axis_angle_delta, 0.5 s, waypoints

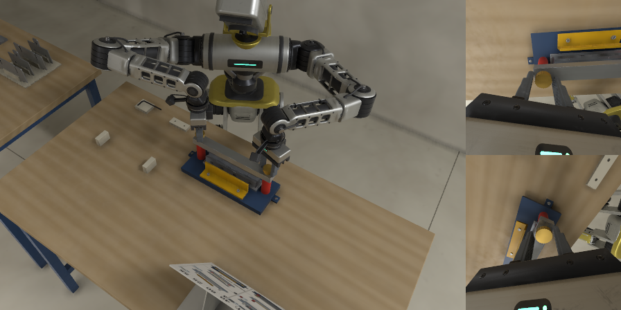R 327 -136 142, 0 0 -100, -99 -12 0, 38. L 456 90 142, 0 0 -100, -73 -69 0, 38. Base. Camera 1222 12 1119, -64 -3 -77, -6 100 1

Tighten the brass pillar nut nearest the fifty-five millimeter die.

right position: 0.0 0.1 0.1; rotation: 0.00 0.00 1.00 56.1
left position: 0.0 0.0 0.1; rotation: 0.00 0.00 1.00 55.9
base: 0.0 0.0 0.0
